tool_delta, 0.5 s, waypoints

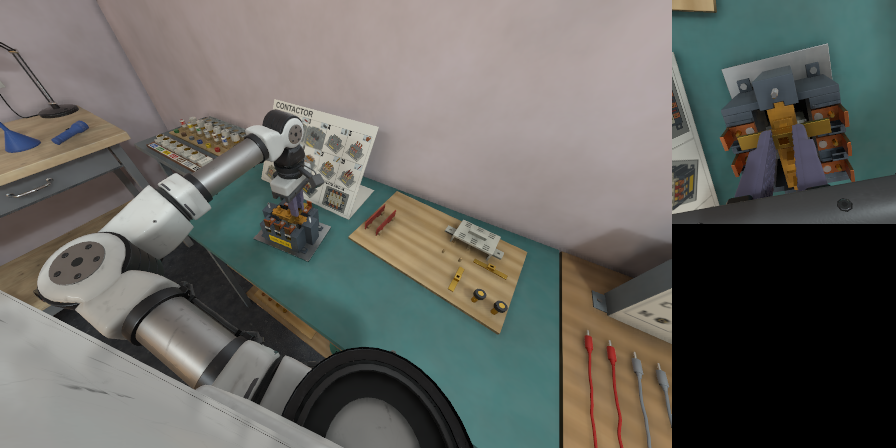R -108 428 457, 0 100 0, -43 0 -90, 17. Base. Head 20 47. Camera 551, 0 73 68, 100 0 0

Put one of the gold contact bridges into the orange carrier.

R500501511500500500492 B500500500
